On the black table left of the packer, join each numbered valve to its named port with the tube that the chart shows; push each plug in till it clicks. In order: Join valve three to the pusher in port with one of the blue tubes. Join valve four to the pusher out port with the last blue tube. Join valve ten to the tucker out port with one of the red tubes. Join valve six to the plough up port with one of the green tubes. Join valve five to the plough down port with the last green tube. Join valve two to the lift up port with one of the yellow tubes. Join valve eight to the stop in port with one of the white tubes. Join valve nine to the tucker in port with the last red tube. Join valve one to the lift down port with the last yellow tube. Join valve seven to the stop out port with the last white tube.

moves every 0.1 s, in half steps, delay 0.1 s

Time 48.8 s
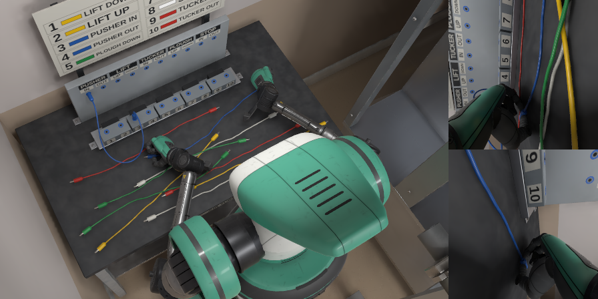C566 R564867479553575541440498580001t518535605i518559607m506543571r490541563l479540557e621822389 L463869404434574489517500401002t518466606i519443607m507457572r490460563l479461557e484835302

R495478497t502521487i504480487m500500497l500500498 L504476505t502482490i504517490m500500497l501499498
R493472496t501517490i503484491m500500497r500500497l500500498 L505472503t501486493i502513493m500500497r500500497l500499498
R493470496t500513492i502488493m500500497l500500498 L507470504t500489494i502511494m500500497r500500497l500500498
R493474496t500510494i501490494m500500497r500501497l500501498 L507472504m500500497l500500498
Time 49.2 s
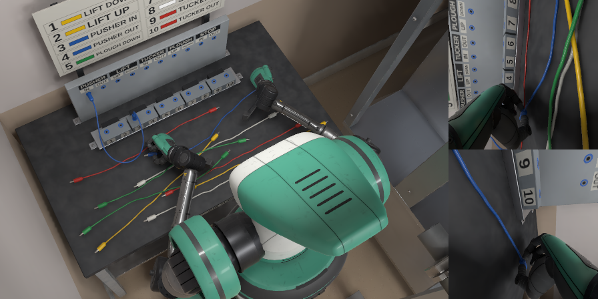C566 R563863478553574541440499580001t518535607i519558608m506543567r490540560l479540554e621822390 L464864405434574489516500401001t518466607i521443608m507457568r490460560l479460554e485835304

R495484497i502490494m500500497r500501497l500501498 L502482504t501489494m500500497r500499497l500499498
R498494499m500500497l500501498
Lm500499498l500499499
Rm500501499r500501499l500501499
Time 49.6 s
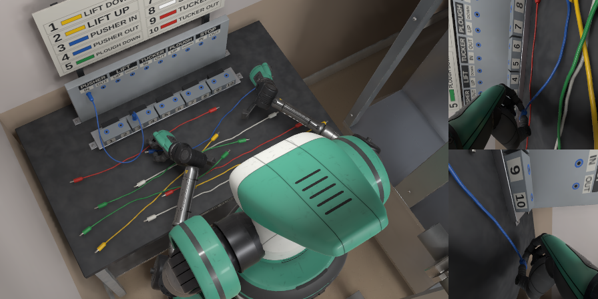C566 R562860477553574541440499580001t518535606i518558608m507543564r490541557l478541552e621822390 L464861405434574489517500401002t517466607i518443608m507457565r490459557l479459552e485835304

R497498498 L502496501m500499498r500499499l500499499
R475486488 L505478503
R451472476499500502500 L509456505e481492517
R431462467497500505500 L509438508498506499500r499498499e464486525
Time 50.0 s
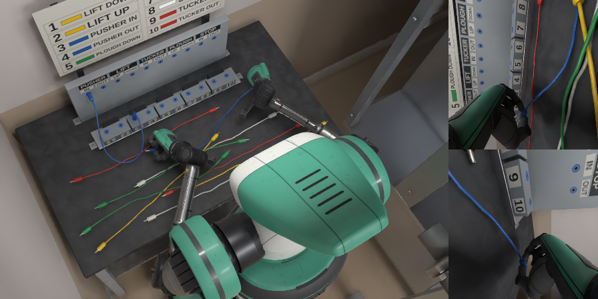C566 R558858476553575541440499580002t518535606i518558608m506544563r490542556l478542551e620822391 L465858406434574489517500401002t517466607i518443608m507455562r490458556l478458551e485835305

R418456462492500509500 L508430509494512499500t502487493i503512492e469488529
R416454461487500518500 L508432509489520498500t502488493
R420456463482502527500 L508436509489524498500i502511493
R422456464480502530500 L507438511489526498500
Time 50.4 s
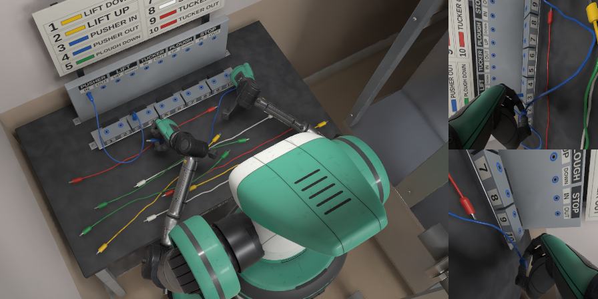C566 R539848466542584533441498581002t518535606i518558608m506544563r490542556l478542551e607825392 L467842408433574493503494400002t518466607i518443608m507455562r490457556l478458551e478832312

R423458465480502530500 L506440510488526497500t501488494
R423458465482502531500 L503440511489526496500
R423458465481502533500 L500440512490528497500
R422460464479502532500 L496438511492528498500t501486492i503513492
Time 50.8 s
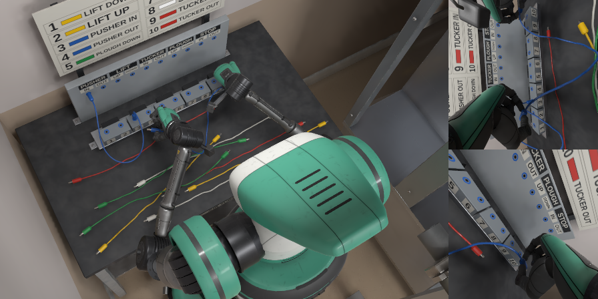C566 R524841459524595522442496581002t518534606i518558608m506544563r490542556l478542551e598826392 L468831411434575500485486402002t518466607i518443608m507455562r489457556l478458551e475830316

R423458465479502532500e452494502 L490440513492528498500t501487493i502512493
R423460465481500533500e469484517 L480444514493528496500t501485491i503514491
R423460465482500531500t500512493i502489493m500501500r499501500e481478528 L471448513495528497500t502482489i504516489
R422460466480502530500e480478530 L460458514496528500500t502480488i504518487
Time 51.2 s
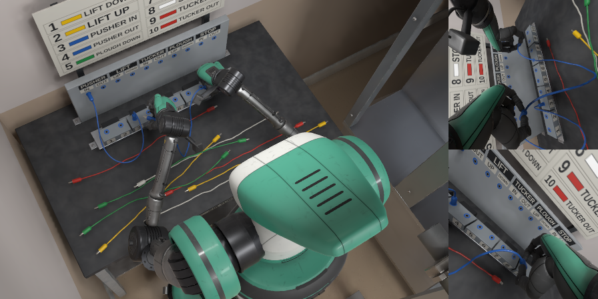C566 R504831449498600505444495582002t518535606i518558608m506544563r490542556l478542551e587823394 L464817414437577511462481409002t518466607i518443608m507455562r489457556l478458551e468823324

R422460466479502532500t501514492i503487492e482474531 L448470514496528500500t503478486i505520485
R421460468481502533500t502516490i504485490e481476524 L441484514497528501500t503476484i505521483
R421460468481502533500t502518488i504483488e481476524 L438496515500528500500
R420462470479500532500t502521486i504481486e484472528 L440510516500528500500
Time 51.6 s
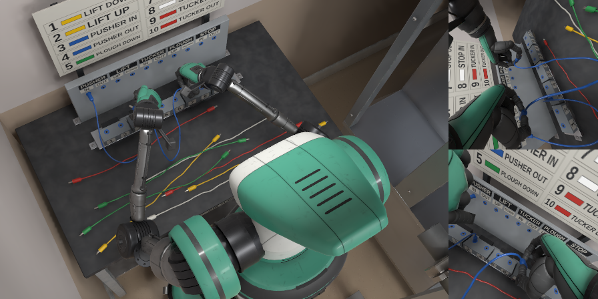C566 R486822442475596491446494584002t518535606i518558608m506545563r490543556l478542551e582818400 L452813418440577522444479420002t518466607i519443608m507455562r489457556l478458551e461819324

R420464474479502532500t503523484i505479484e484470528 L444518521501528503500
R414470480480502535500e479472520 L451526525501530503500
R415482487481502533500e480474518 L456536528501530503500
R432518505481502533500e495490509 L461538531501528505500
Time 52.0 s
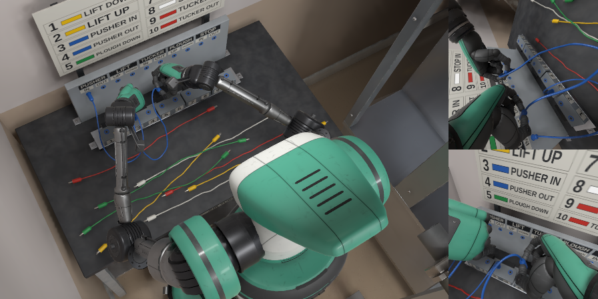C566 R469816436456587478448495585002t517535606i519558608m506545563r490543556l478542551e579813404 L443817423444576533429478433002t518466607i519443608m507455562r489457556l478458551e458817323

R457558519481502533500e513506498 L466540534503528506500
R479588520482502531500e526522487 L470542540503526506500
R494598515484502528500e525530477 L472542544503524506500
R500602507489500519500 L475538543502516504500
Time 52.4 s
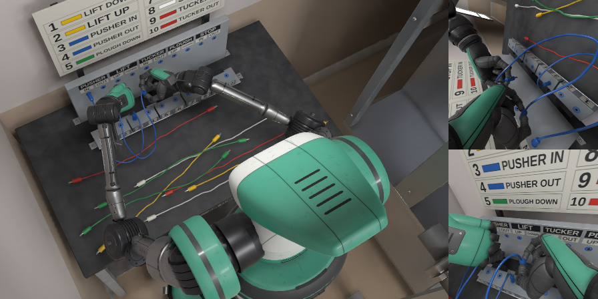C566 R459830439436569466449496586002t518535606i519558608m506545563r490543556l478542551e580814403 L435828433450573546417475450002t518466607i519443608m507455562r489457556l478458551e456814326

R502592504 L476532541502508501500
R502574501501502503500 L480524535
R502552501 L485516526
R503528499 L494508515
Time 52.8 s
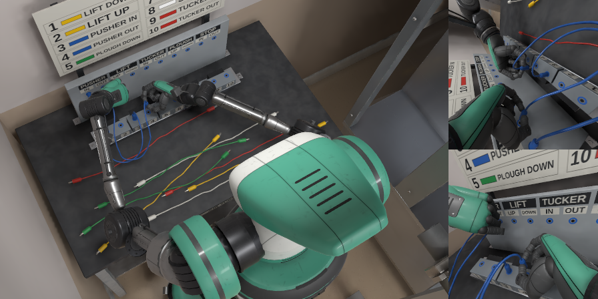C566 R459845440433566465450495586002t518535606i519558608m506545563r490543556l478542551e581818400 L430833440451573549416475452002t518466607i519443608m507455562r489457556l478458551e456811331

R503510499500500500500t502519487i504482487m500500499r500501499 Lt503478485i505520485
Rt502514491i503485491m500501498r500501498l500501499 Lt502482488i503517488m500499499l500500499
Rt501510494i502489494 Lt502486492i503513492r500499498
Ri502490494r500500499 Lt501489493i502511493r500499499
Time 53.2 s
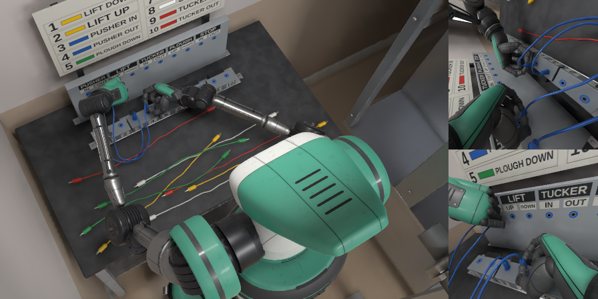C566 R459848440433566465450495586002t518535606i518558608m506546561r490544555l478543550e581818399 L430834441451572549416475452002t518466607i518443608m507455562r490457555l478458550e457810332

Rm500499501
Lm500500501r500500501l501500501
L500498500500502500500
R499502497 L500496500500504500500
